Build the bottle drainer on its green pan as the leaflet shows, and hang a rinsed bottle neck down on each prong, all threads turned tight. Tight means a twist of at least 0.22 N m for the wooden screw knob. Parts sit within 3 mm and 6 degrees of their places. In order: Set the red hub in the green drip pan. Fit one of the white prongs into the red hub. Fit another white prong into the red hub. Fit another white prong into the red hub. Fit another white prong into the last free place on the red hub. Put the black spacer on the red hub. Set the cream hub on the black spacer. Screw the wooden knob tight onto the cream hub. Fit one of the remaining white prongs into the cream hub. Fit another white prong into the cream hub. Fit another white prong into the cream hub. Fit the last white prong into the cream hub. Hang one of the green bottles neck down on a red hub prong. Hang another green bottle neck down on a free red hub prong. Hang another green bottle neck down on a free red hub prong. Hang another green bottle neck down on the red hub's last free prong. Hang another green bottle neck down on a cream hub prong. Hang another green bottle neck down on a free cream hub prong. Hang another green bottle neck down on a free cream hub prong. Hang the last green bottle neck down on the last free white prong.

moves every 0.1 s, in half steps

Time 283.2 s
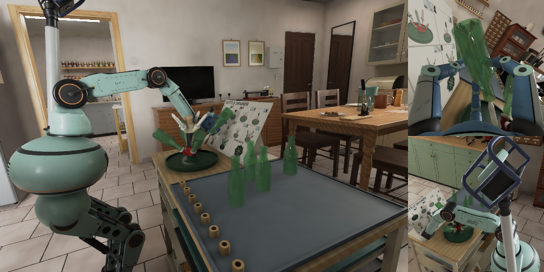C514 R518543494555486418417502444051t500470645i534520646m474515646e439484515

hold
hold
R499502498498504497500
R498506494496508495500
R498510494496508498500
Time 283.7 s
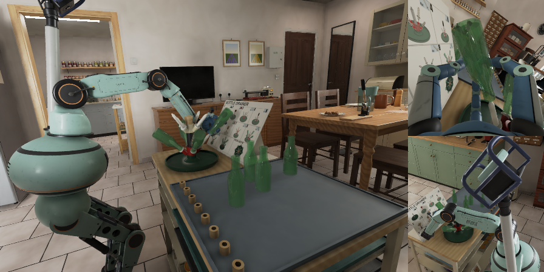C514 R518544493551484416415502448051t500470645i534520646m474515646e439487515

R495508496
R493508498499502498500
R492508496
R492508496
R493508498499502498500
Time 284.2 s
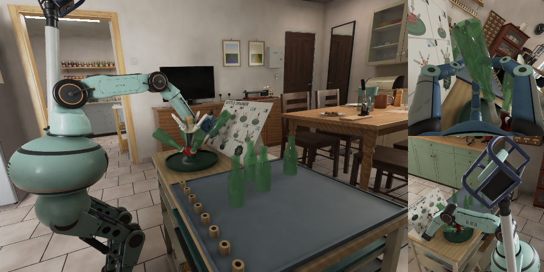C514 R516546492550483415414502449051t500470645i534520646m474515646e439490515

R496506498
hold
hold
hold
R486512495
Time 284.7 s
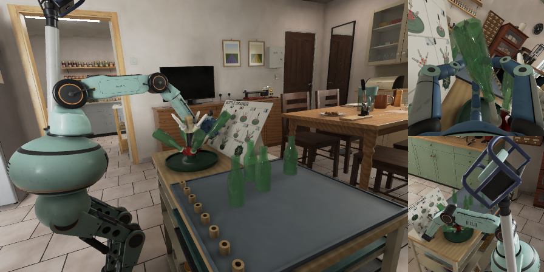C514 R516547491549482415414503450051t500470645i534520646m474515646e440491515

R474526492
R467534490
R467536490
R473530490
R481524492
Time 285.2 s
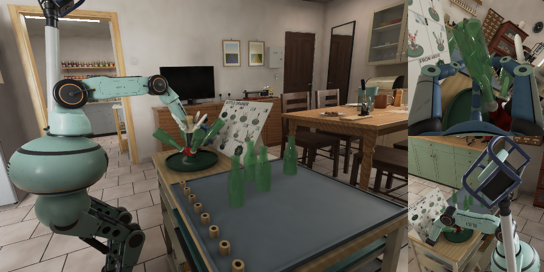C514 R507556489549482415414503449051t500470645i534520646m475515646e439493516

R485518494
R489512496
R495508496
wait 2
Rt501504499i483491495m508499498
Rt500501500i494497499m503500500
Rt500499500i501501500m499501500
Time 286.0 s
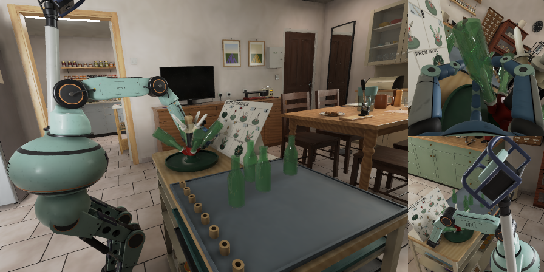C514 R505558488549482415414503450052t500469646i536520647m474515646e439495517

Rt500497500i502502500m497502500
Rt500495500i503502500m496503500
Rt500482501i513508500m483510501
Ri512507500
Ri506503499
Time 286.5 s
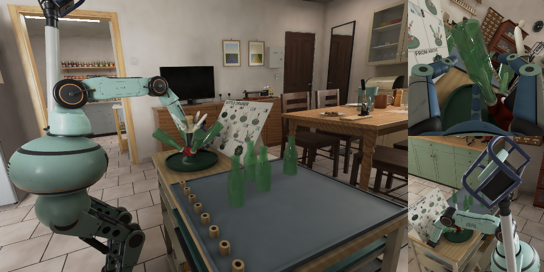C514 R506558488549482415414503450084t500452647i547528647m460524647e439495517

Ri498499500
Ri496498500
R498500504t500499500
R497496520
R493492538
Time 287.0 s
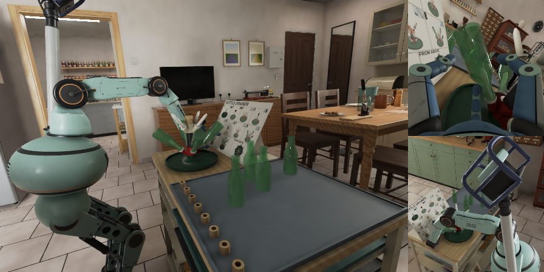C514 R505558491549482415414503450085t500450647i544526647m457525647e438495517

R492490549500498500500
R492486556498496501500
R495474566494490505500
R499458576490482507500
R500434573486478511500
